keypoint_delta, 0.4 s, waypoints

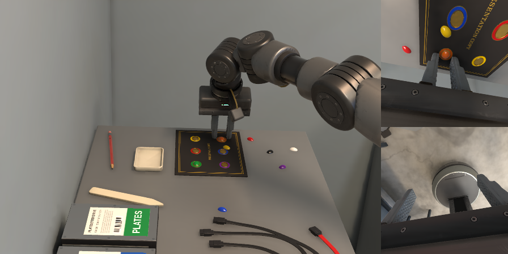R 800 565 1026, 0 100 0, 99 0 -15, 110. L 94 610 1268, 0 95 33, -100 1 0, 21. Camera 629, 2 43 90, 100 -4 0

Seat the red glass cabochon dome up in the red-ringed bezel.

R500500500 L513487500492498500492499508
